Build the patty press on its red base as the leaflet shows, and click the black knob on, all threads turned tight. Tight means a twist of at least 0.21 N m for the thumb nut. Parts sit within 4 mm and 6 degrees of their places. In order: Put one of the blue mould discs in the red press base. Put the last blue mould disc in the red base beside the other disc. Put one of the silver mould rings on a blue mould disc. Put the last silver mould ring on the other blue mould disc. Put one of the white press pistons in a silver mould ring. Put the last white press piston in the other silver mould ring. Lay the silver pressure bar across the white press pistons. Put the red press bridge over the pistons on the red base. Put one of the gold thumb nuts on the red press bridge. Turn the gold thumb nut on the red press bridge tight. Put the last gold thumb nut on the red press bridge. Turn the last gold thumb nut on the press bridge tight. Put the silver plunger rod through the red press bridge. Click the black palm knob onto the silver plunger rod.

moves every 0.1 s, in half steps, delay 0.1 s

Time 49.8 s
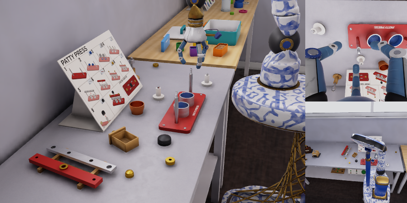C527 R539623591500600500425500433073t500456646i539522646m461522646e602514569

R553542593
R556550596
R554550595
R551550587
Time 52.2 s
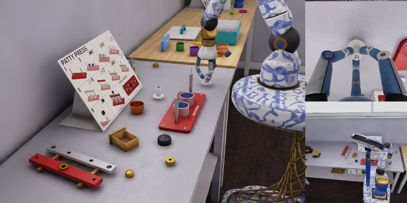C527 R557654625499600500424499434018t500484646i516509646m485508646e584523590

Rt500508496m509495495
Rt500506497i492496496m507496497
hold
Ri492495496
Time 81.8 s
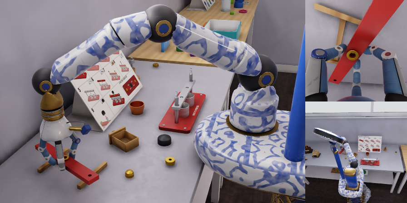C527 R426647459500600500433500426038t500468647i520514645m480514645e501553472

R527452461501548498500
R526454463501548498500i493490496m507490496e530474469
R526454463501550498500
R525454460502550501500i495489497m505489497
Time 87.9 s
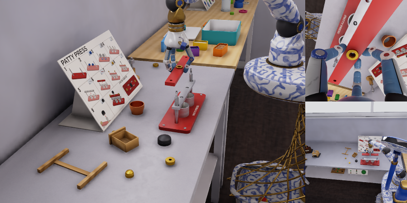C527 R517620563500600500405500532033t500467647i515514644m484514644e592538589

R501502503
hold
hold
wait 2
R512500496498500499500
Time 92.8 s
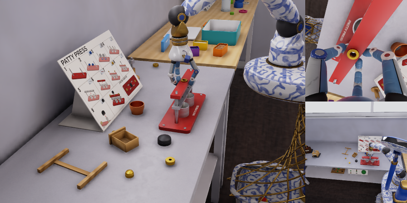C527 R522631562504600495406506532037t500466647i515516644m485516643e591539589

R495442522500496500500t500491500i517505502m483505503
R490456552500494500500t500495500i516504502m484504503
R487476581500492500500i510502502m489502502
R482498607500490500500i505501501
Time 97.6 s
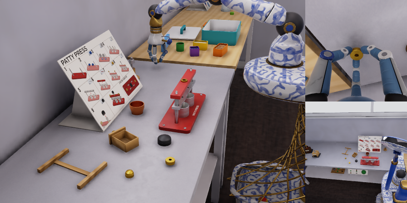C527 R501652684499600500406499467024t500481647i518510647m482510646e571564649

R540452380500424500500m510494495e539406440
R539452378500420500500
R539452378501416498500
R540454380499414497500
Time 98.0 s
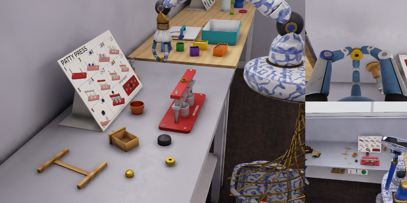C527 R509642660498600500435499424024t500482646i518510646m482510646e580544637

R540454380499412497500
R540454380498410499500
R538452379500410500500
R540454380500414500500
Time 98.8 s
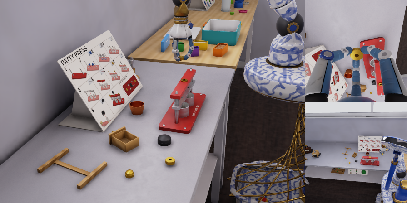C527 R526623609499600501553501415024t500482646i518510647m482510646e598525623

R533472403498446499500
R526490424498460499500
R514510456498476499500
R506522481500488500500
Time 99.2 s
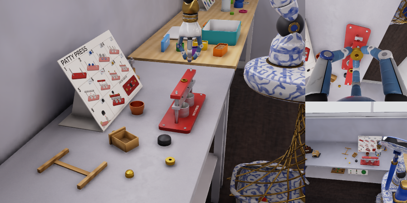C527 R533618589499600500582501443024t500482646i518510647m482510646e602523618

R500518494500494500500
hold
hold
Ri489493494
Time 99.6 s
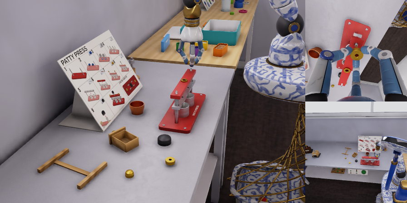C527 R533621586499600500586501449024t500482646i518510647m482510646e600524618

R501500503
R500502504
R499504508498500499500
R499506508
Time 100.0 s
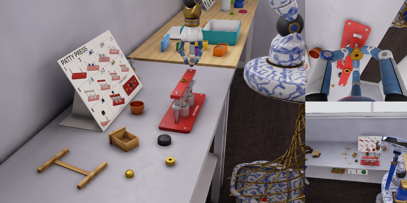C527 R533621586499600500586501448024t500482646i518510646m482510646e601524618

R500508506
R498510504501500498500
R499512502
R499512502
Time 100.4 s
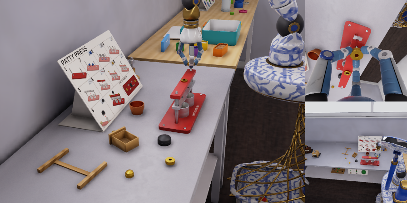C527 R533623588500600500586500448024t500482646i518510646m482510646e600525619

R502510501
R502508501
R500508500
R500510500
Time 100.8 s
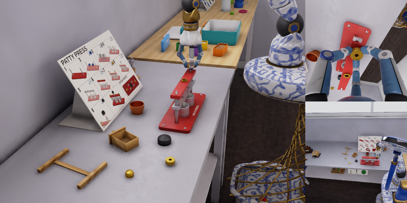C527 R533626588500600500586500448024t500482646i518510646m482510646e598525618

R500510500
hold
R499502502
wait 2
R499502502500510500500
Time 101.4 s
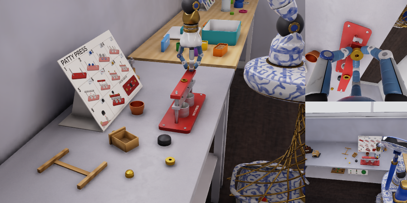C527 R533627588500600500586500448023t500482646i518510646m482511646e598526618

R499502502500530500500
R499500502500556500500
R499500502501584498500
R500502500503602499500
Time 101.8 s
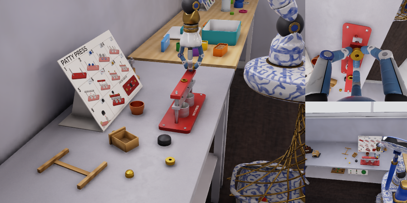C527 R533627588500600499573500432024t500482646i518510646m482511646e598525617

R500500500503606499500
R500500500500606500500i488494495
R497502501500608500500
R497500501501608498500m508493496
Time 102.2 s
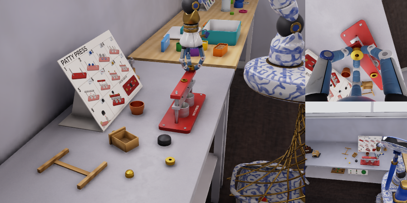C527 R533627588500600500507500400023t500482646i519510646m483511646e600525613

R498500499501608498500
R498502499502606501500i486496494
R498502499502606501500
R496502500501608498500
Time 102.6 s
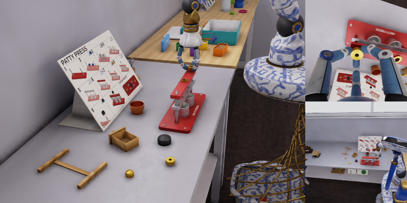C527 R534627588500600500434500425023t500482646i519509646m483510646e601525610

R496500500501608498500
R496500500502606501500
R496502500502606501500
R495502502502608501500m508496497
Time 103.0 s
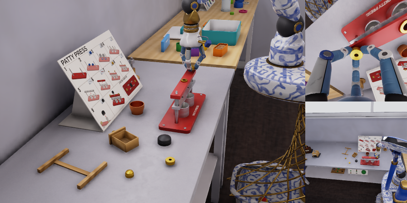C527 R534627588500600500400500493023t500481647i518509646m483509646e602525606

R495500502502608501500
R495500502500606500500
R495502502500606500500i489497496
R497502503502608501500
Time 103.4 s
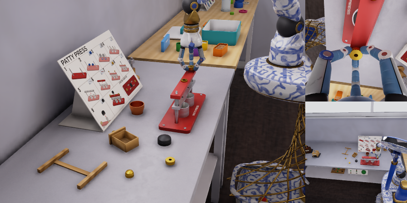C527 R534627587500600500418500557024t500480647i517509646m482508646e603525602

R497502503503608499500
R497500503503608499500
R496500505502606501500i490495496m511498496
R496502505502608501500
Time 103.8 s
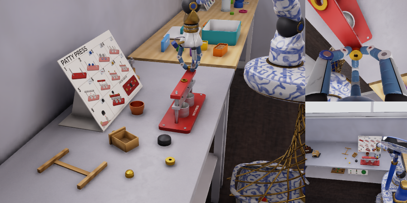C527 R534627587500600500492500600024t500480647i517509646m481508646e604526598

R496502505500608500500
R496502505501600498500
R497502503503582499500
R497502503502560501500
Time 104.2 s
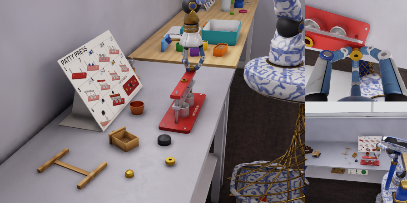C527 R533627587500600499563501578024t500481647i516510646m481509647e605527593

R498502504502532501500t500509496i491493495m512496495
hold
hold
R499500502500500500500
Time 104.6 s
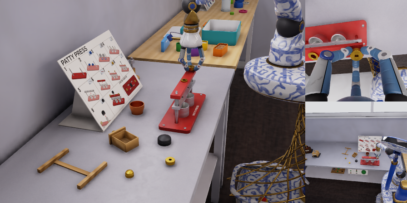C527 R533627587500600500582500557023t500482646i517510646m481510647e606527591

hold
R499500502
hold
R500500500500500500500
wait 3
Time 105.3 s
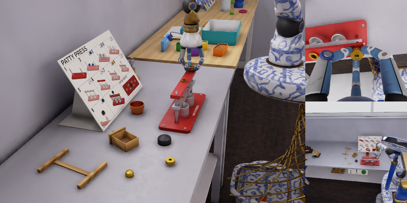C527 R533627587500600500583500556024t500482646i518510646m482510646e606527591

hold
R498500504500486500500t500505498i494496497m506498497
R498502506500470500500t500501500i499500500m501500500
R498502506500454500500t500499500i501500500m500501500
R498502504500438500500t500498500i502500500m500501500
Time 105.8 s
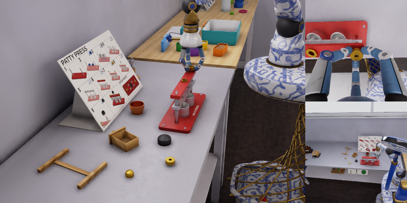C527 R533627587500600500574500567025t500481647i517512646m479510647e605527592

R499502502499412502500t500498500i503500500m500502500
R501500503497388501500t500498499i503501500m499502499
R502498501498378499500t500494499i504502500m497503499
R502498501500378500500t500494499
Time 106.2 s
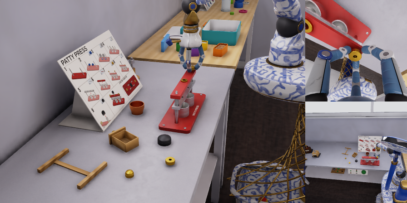C527 R533627588500600500515500599032t500477647i520512646m478512646e604526596

R502498501499378502500t500496500m499501500
R502498501497378501500t500499500
R500498500498378499500
R500500500498378499500t500501500
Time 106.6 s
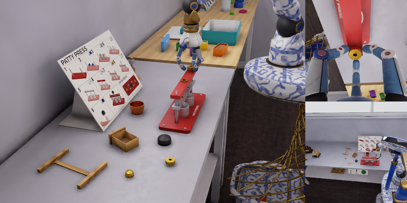C527 R533627588500600500441500581038t500473646i523513646m476514646e603525602

R500500500497378501500
R502498501497378501500
R502498501499378502500
R500500500500378500500
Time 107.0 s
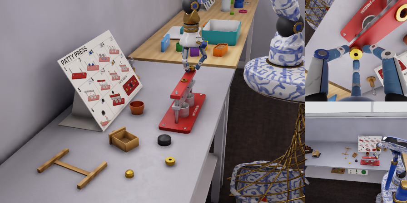C527 R534627588500600500400500494037t500473646i523513646m477514646e602524607

R500500500498378499500
R500498500498378499500e494500515
R500498500497378501500
R501500498499378502500
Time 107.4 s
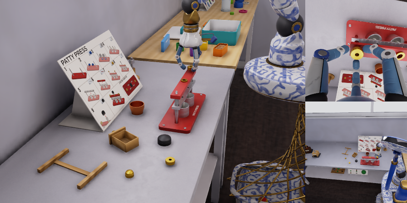C527 R533627588500600500442500418037t500474646i523513646m477514646e600525611

R500500500499378502500
R500498500499378502500
R500498500497378501500
R502500501498378499500
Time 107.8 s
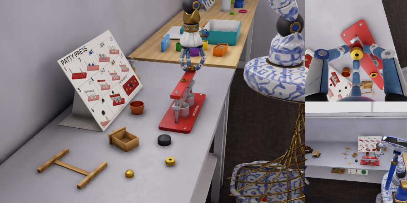C527 R533627588500600500516500401037t500474646i523513646m477514646e599525615

R502500501500378500500
R500498500499382502500
R500498500497402501500
R500500500497428501500
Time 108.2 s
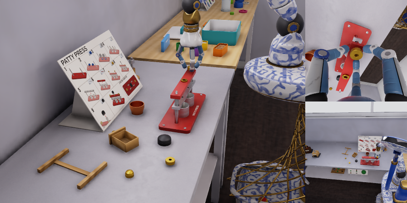C527 R533627588500600500591500458037t500474646i523513646m477514646e597526620

R500500500500462500500
hold
R500500500500498500500
hold
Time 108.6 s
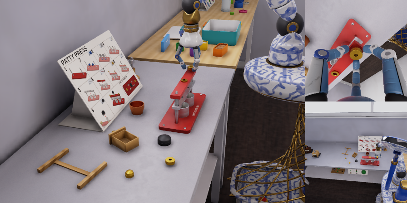C527 R534627588500600500598500482037t500474646i523513646m477514646e596526623

hold
R500498500500506500500t500502500i498499500m502499500
R500498500500510500500t500504500i496498500m506496500
R500500500500516500500m503498500
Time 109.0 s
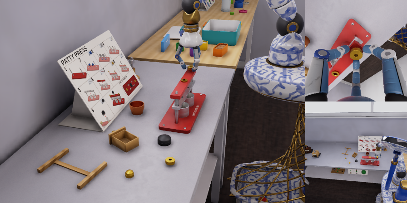C527 R533627588500600500598500480035t500475646i522513646m478513646e596526623

R500500500500524500500t500504500i496498500m504498500
R500500500500542500500t500504500i496498500m504498500
R502500501500564500500i497498500
R502500501503588499500t500501500i497499499m502498499
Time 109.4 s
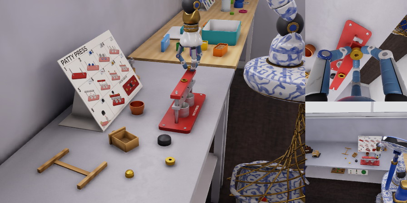C527 R533627588500600499593500462027t500479646i518511647m481511647e597526622

R501500498503606499500t500504498i492497496m507495496
R498500499501614498500t500508496i487495493m512491493
R500500500500616500500t500509496i486494493m512491493
R500498500503618499500i486495494
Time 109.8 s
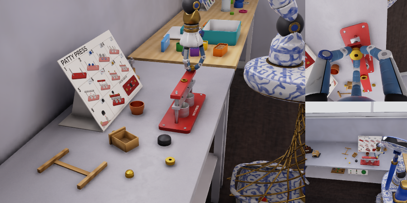C527 R534627588500600499535499406023t500481645i518509646m483511646e598525617

R498498499503618499500
R498498499501618498500i487496494
R500498500500616500500m511491494
R500498500502616501500e511498472
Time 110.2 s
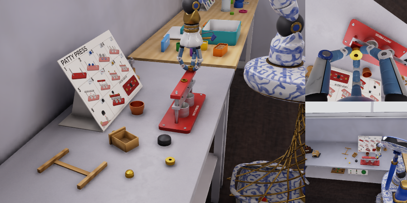C527 R534627587500600500462500408023t500481646i518508646m483511646e600525613

R500498500503616499500
R500498500501618498500
R499498502501618498500
R499498502502616501500i486497494
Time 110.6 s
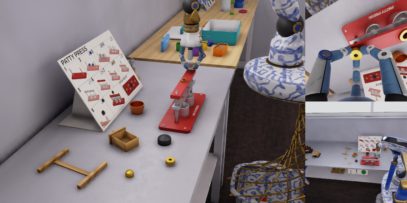C527 R534627587500600499402500478023t500481646i517508646m483511646e602524608

R499498502502616501500
R501498503501616498500
R501498503501616498500
R501498503503616499500
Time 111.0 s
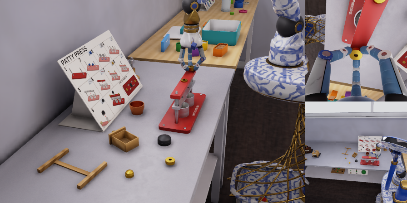C527 R534627587500600499419501559023t500481646i517509646m483510646e603525604

R502498501503618499500
R502498501503618499500
R502498501502616501500
R502498501500616500500
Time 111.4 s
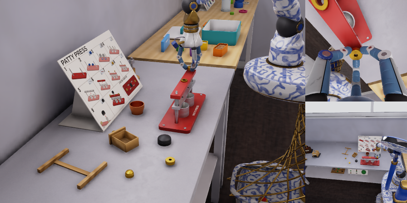C527 R534627587500600500481500598023t500481646i517509646m482510646e604525599

R502498501500618500500
R502498501501616498500e508508469
R503498499503612499500
R501498498503594499500
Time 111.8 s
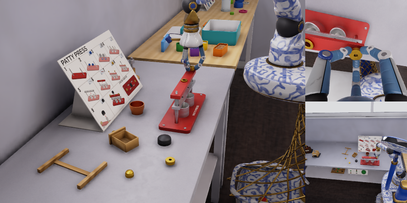C527 R534627587500600499569501572023t500481646i517509646m482510646e605526594

R501498498500570500500
R501498498500538500500
R501498498500514500500
hold
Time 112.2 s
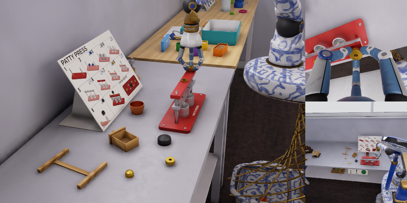C527 R534627587500600500593500537023t500481646i517509646m482510646e606527590

hold
R501498498500486500500t500504498i493499497m506495497
R501498498500472500500t500501500i499500500m501500500
R501498498500454500500t500499500i501500500m499501500
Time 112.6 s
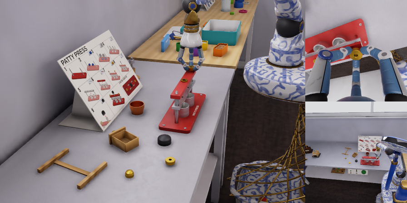C527 R534627587500600500591500541024t500480646i517510646m482510646e606527590

R501498498500438500500t500498500i502500500m499501500
R502498501500414500500t500498500i502500500m498501500
R502498501498394499500t500498500i502501500m498502500
R500500500497384501500t500498500i502501500
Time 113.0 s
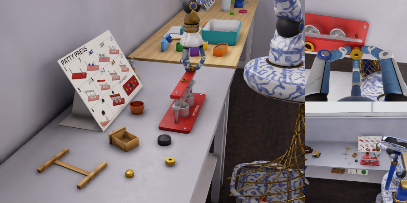C527 R534627587500600500558500581029t500478646i519511646m480512646e606526593

R500500500497382501500
R502500501499384502500t500498500i502501500m499500500
R500498500499384502500t500498500m499500500
R499498502498384499500m499500500
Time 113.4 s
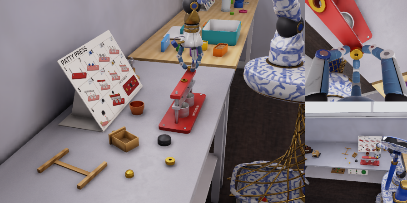C527 R534627587499600500477500597033t500475646i521512646m479513646e604525599

R499500502498384499500t500499500i501501500
R500500500497382501500
R501500498499382502500m499500500
R500500500499384502500
